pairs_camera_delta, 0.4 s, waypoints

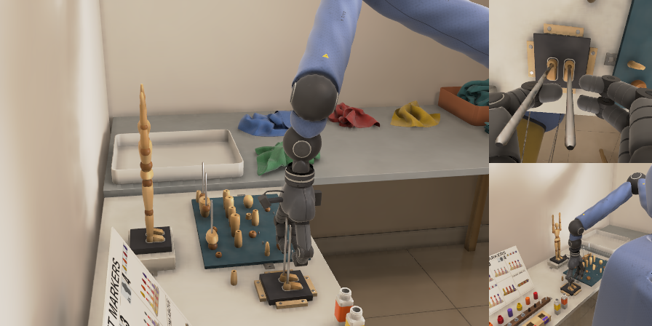R 107 201 1186, -3 92 40, -21 -39 89, 20, tips 0 -22 159, 15 20 160, -15 20 161. Camera 709, 2 -92 -39

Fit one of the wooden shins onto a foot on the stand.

position x=+1 y=-5 z=-2 grip=+1 thumb thumb_x=+0 thumb_y=+0 thumb_z=+0 index index_x=+0 index_y=+0 index_z=+0 middle middle_x=+0 middle_y=+1 middle_z=+0
